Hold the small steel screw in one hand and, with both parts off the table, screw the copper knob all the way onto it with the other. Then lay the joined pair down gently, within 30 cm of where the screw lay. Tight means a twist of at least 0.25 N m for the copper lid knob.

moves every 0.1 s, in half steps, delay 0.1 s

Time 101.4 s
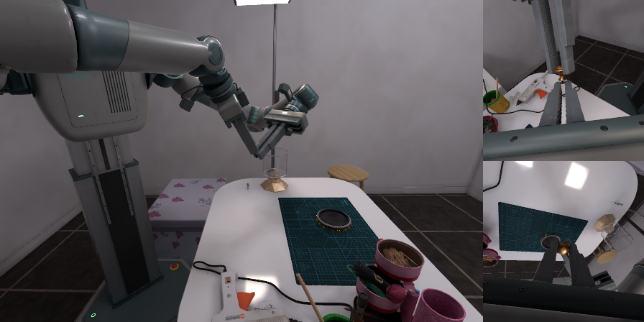C521 R508549400539585536490465593023e419486319 L510556402438553442432500574008e515549512

R496498500557622550500
R496498500555622550500
R496498500555622552500
R496498500557622552500
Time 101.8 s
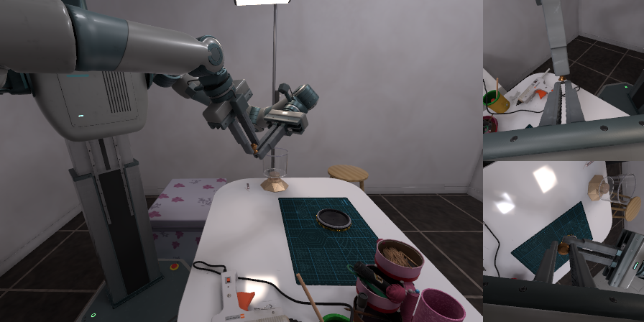C521 R508549400539585536561447559023e419486318 L510556402438553442432500574008e515549512

R496498500557624550500
R496498500557624550500
R496498500555622550500e502496502
R496498502557622552500
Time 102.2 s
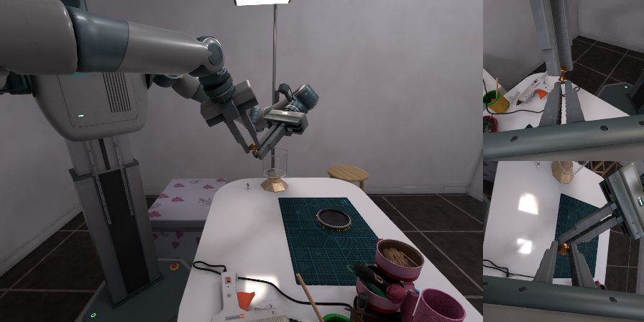C521 R508549400539585536592463486023e419487318 L510556402438553442432500574008e515549512

R496498502557622552500
R496498502557622552500
R496498502557622550500
R494498499557622550500
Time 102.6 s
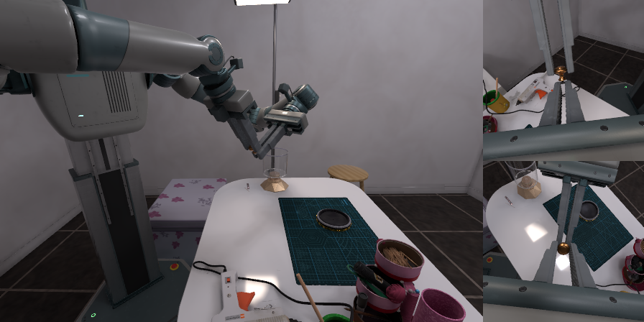C521 R508549400539585536562504422023e419486319 L510556402438553442432500574008e515549512

R494498501557622550500
R494498501557622550500e500502500
R496498502557622552500
R496498502557622552500
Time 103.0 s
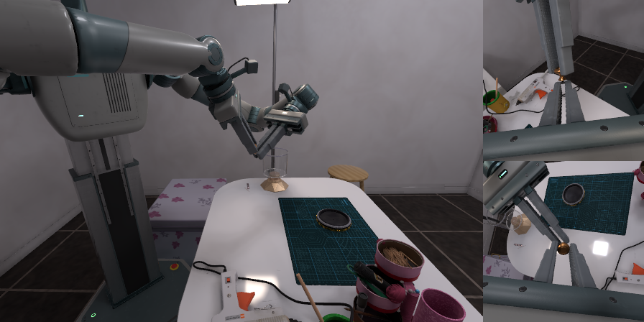C521 R508549400539585535492542409023e419487318 L510556402438553443432500574008e515549512

R496498502557622552500
R496498502557622550500
R496498502557624550500e500502500
R496498502557624550500
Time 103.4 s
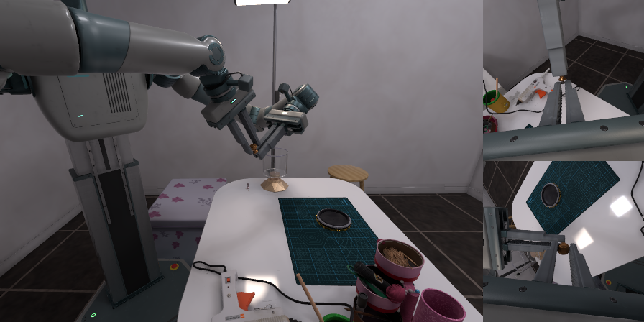C521 R508549400539585535427552456023e419487319 L510556402438553443432500574008e515549512

R496498502555616548500
R496498502538582534500
R496498502522544519500
R496498500
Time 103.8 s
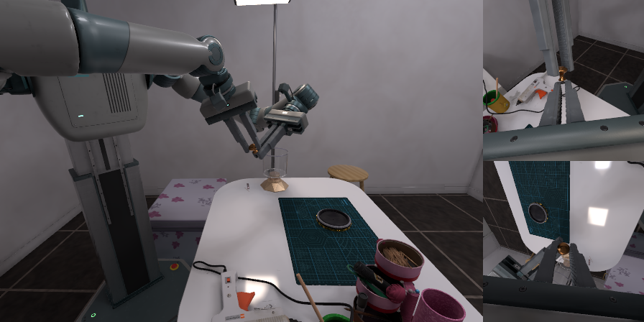C521 R508549400539585535409531527023e419487319 L510556402438553443432500574008e515549512

hold
hold
R496498502482460484512
R496498502463422468500
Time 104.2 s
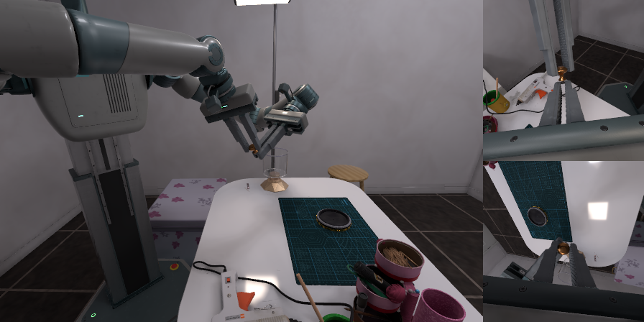C521 R508549400539585536410527534023e419488318 L510556402438553442432500574008e515549512

R496498500449390454500
R498498500445380450500e502496502
R496498500443378448500
R496498500443378448500
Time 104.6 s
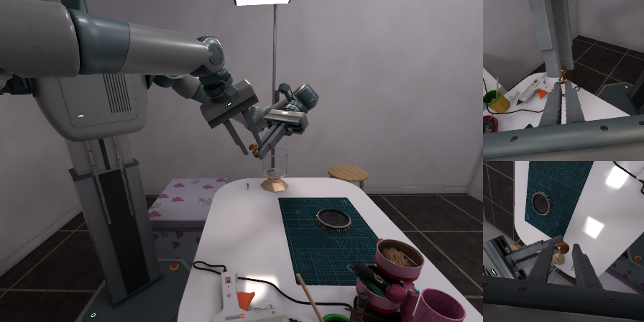C521 R508549400539585536415548478035e419487319 L511556402438553442432500573008e515549512

R496496500443378450500
R498496500443378450500
R498496500443378450500
R498498502443376450500
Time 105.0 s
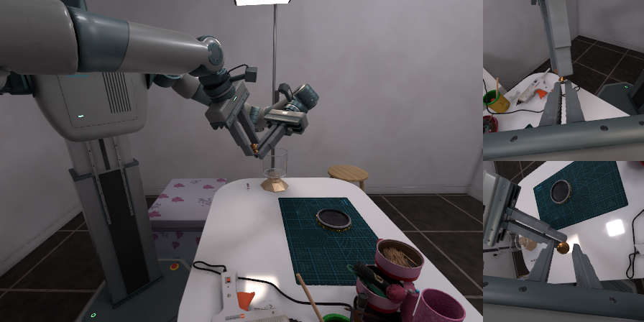C521 R508549400539585535470548418035e419486319 L510556402438553442432500574008e515549512

R496498502443376450500e500500500
R496498502445376450500
R496498500445378450500
R496498500445378450500
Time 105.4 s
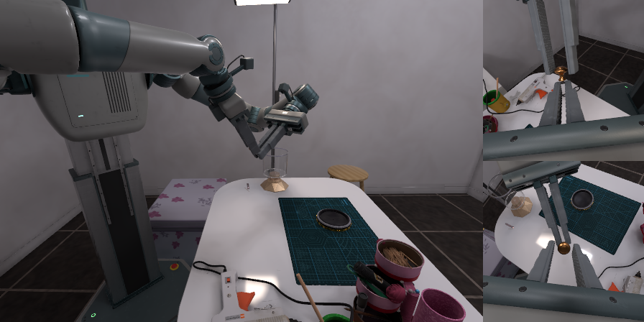C521 R508549400539585535545516412035e419486319 L511556402438553442432500574008e515549512

R498498500443378448500
R498498500443378448500e502498502
R496498500443378448500
R496498500443378450500
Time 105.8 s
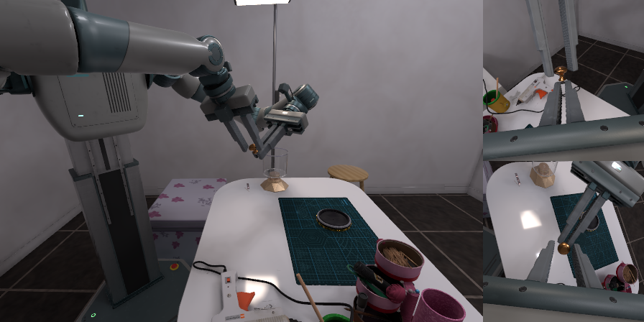C521 R508549400539585536590474464035e419487319 L511556402438553442432500574008e515549512

R496498502443378450500
R498498502443376450500
R498498502443376450500
R498498500443378450500
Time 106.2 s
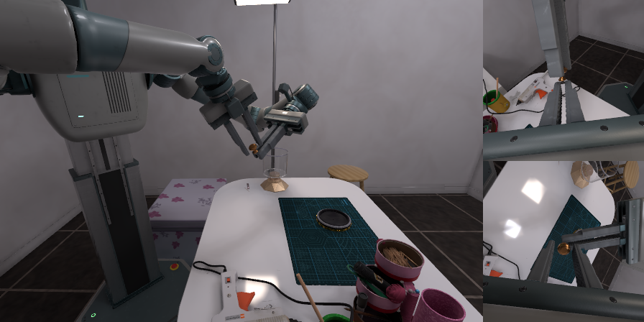C521 R508549400539585536576448540035e419486319 L510556402438553442432500574008e515549512

R496498500443378450500e502496502
R496498500443378450500
R496498500443378450500
R496498500447384452500
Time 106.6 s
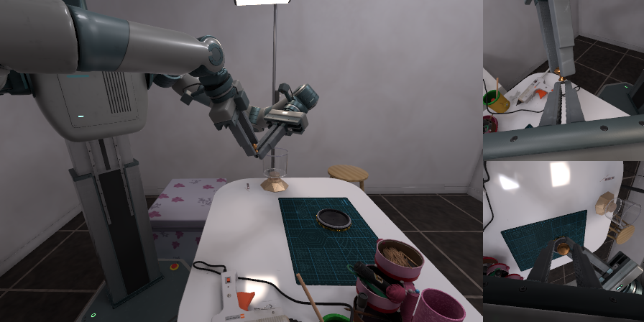C521 R508549400539585536512457589035e419486319 L511556402438553442432500574008e515549512

R496498500462416466500
hold
R496498502493484493500
hold
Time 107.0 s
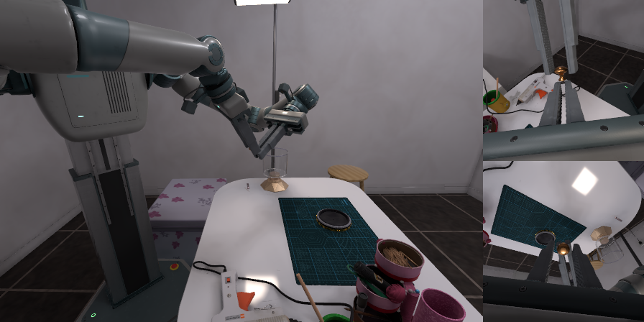C521 R508549400539585536456483588035e419486319 L511556402438553442432500574008e515549512

hold
hold
R498498500518540516465
R498496500537580532500
